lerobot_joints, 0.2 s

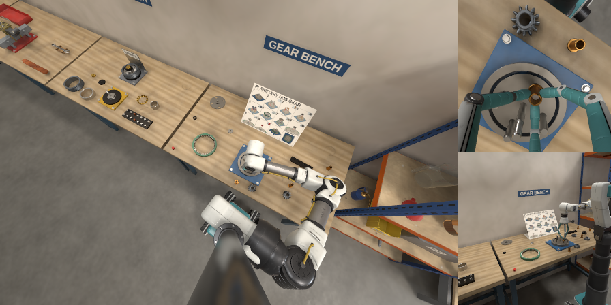R joints 69 11 -96 123 67 -93 12, 340 117 89, 1 0 -100, -18 98 0, 15, tips 0 -13 199, 14 8 199, -11 7 200. Torso joints 474. Base. Camera 22 30 1124, 29 22 -93, 60 -80 0
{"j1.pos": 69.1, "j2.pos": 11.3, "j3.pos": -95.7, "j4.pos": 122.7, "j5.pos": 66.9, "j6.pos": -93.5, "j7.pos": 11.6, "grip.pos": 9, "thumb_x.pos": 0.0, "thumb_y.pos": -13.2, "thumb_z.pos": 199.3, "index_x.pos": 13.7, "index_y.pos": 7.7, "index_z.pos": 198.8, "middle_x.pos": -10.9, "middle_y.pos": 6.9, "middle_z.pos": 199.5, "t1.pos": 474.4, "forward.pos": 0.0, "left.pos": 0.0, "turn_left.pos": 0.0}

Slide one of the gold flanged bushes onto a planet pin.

{"j1.pos": 68.6, "j2.pos": 11.4, "j3.pos": -96.4, "j4.pos": 122.2, "j5.pos": 66.1, "j6.pos": -92.9, "j7.pos": 11.3, "grip.pos": 0, "thumb_x.pos": 0.0, "thumb_y.pos": -4.9, "thumb_z.pos": 197.0, "index_x.pos": 3.0, "index_y.pos": 1.0, "index_z.pos": 194.7, "middle_x.pos": -0.5, "middle_y.pos": 1.1, "middle_z.pos": 195.6, "t1.pos": 474.4, "forward.pos": 0.0, "left.pos": 0.0, "turn_left.pos": 0.0}
